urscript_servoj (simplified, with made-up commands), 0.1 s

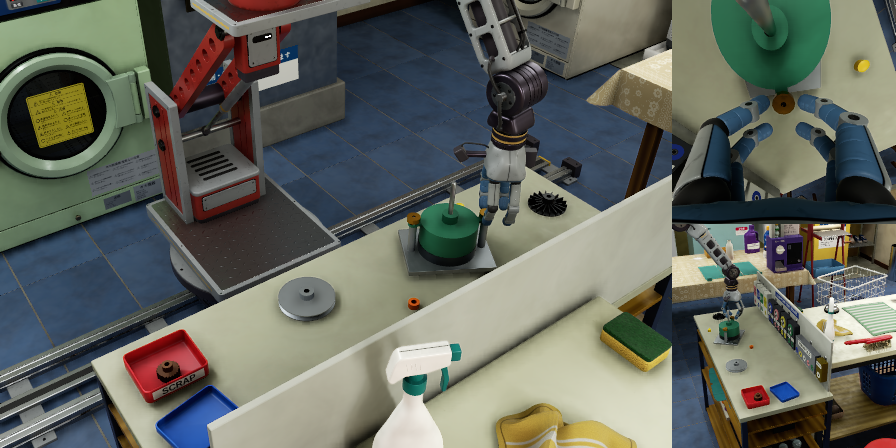R joints -9 69 77 0 34 -134, 823 103 97, 0 0 -100, -80 60 0, 30, tips 19 -23 147, 18 23 146, -18 22 146, -18 -22 147. Torso joints 565. Base. Camera 1548 -766 911, -65 45 -61, 57 82 0
servoj([-0.1579, 1.2063, 1.3431, 0.0028, 0.5952, -2.3428])
rq_move(194)
set_thumb([0.019, -0.023, 0.147])
set_index([0.018, 0.023, 0.146])
set_middle([-0.018, 0.022, 0.146])
set_ring([-0.018, -0.022, 0.147])
set_torso([0.565])
set_base([0.000, 0.000, 0.0000])

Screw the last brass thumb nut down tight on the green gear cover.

servoj([-0.1632, 1.1943, 1.3753, 0.0137, 0.5707, -2.7954])
rq_move(215)
set_thumb([0.019, -0.017, 0.146])
set_index([0.018, 0.018, 0.146])
set_middle([-0.018, 0.018, 0.146])
set_ring([-0.018, -0.017, 0.146])
